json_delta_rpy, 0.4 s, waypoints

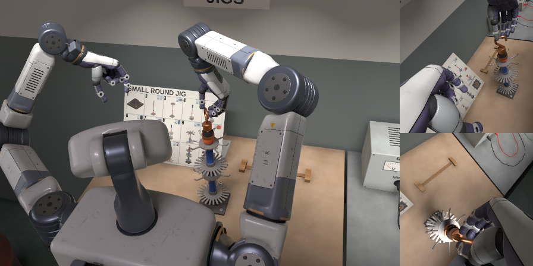R 526 3 415, -9 41 -91, 20 -88 -42, 11, tips 15 34 124, 21 60 125, 4 60 125, -13 63 122, -27 58 109. L 457 253 479, -15 -21 -97, -80 60 0, 36, tips 15 -12 125, 15 -82 125, 7 -44 74, -10 -41 66, -21 -39 60. Base. Camera -361 -301 1075, 73 27 -63, 29 -95 -8

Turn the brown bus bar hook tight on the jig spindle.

{"right": {"position": {"x": -3.5, "y": 5.3, "z": 24.0}, "rotation": {"roll": -0.3, "pitch": 0.5, "yaw": 52.9}, "grip": 0.14, "thumb": {"thumb_x": -0.1, "thumb_y": -1.2, "thumb_z": 0.2}, "index": {"index_x": 0.0, "index_y": -0.6, "index_z": 0.1}, "middle": {"middle_x": 0.0, "middle_y": 1.0, "middle_z": 0.0}, "ring": {"ring_x": 0.3, "ring_y": -0.8, "ring_z": -0.5}, "little": {"little_x": 0.0, "little_y": 6.7, "little_z": 0.0}}, "left": {"position": {"x": -0.2, "y": -0.6, "z": -0.1}, "thumb": {"thumb_x": 0.0, "thumb_y": 0.3, "thumb_z": -1.0}, "index": {"index_x": 0.2, "index_y": -0.1, "index_z": 0.8}, "middle": {"middle_x": 0.0, "middle_y": 0.0, "middle_z": 0.1}, "little": {"little_x": 0.2, "little_y": 0.0, "little_z": 0.1}}, "base": {"forward": 0.0, "left": -0.2, "turn_left": 0.0}}
